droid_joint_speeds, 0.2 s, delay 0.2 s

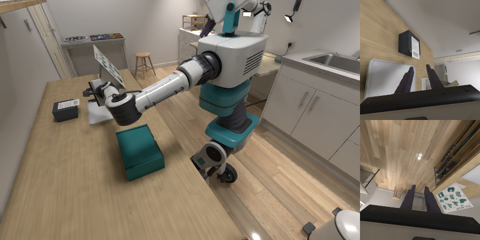R joints 151 61 -99 133 -75 94 -104, 378 -240 1191, 61 -6 -79, 10 99 0, 30. L joints 32 79 -46 102 -163 30 153, 617 495 948, 90 14 -40, 42 -7 91, 43. Torso joints 346. Base. Camera -314 736 1404, 54 -58 -61, -73 -68 0

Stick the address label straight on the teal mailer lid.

[0.00, 0.00, 0.00, 0.01, 0.00, 0.00, 0.01, 0.76, -0.61, -0.63, 1.00, -0.53, 0.29, -0.27, 0.24, 0.66, 0.002, 0.000, 0.000, 0.00]
